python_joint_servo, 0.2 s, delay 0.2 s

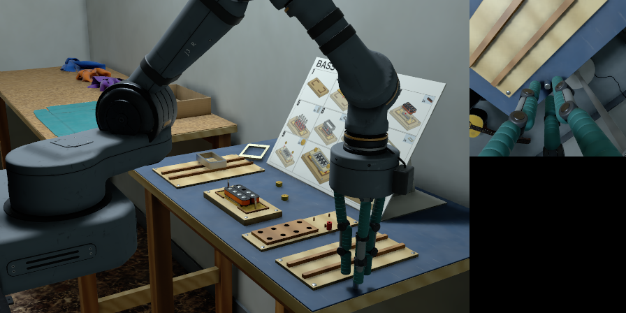R joints -20 64 33 108 -12 46 36, 466 -196 35, 0 0 -100, 100 -3 0, 21. Torso joints 731. Base. Camera -104 -839 493, 46 83 -31, 88 -48 -1
arm.servo_j([-0.354, 1.125, 0.581, 1.881, -0.202, 0.794, 0.622])
arm.gripper.move(0.021)
torso.move(0.731)
base.move(0.000, 0.000, 0.000)

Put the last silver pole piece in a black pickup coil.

arm.servo_j([-0.362, 1.134, 0.605, 1.889, -0.191, 0.754, 0.632])
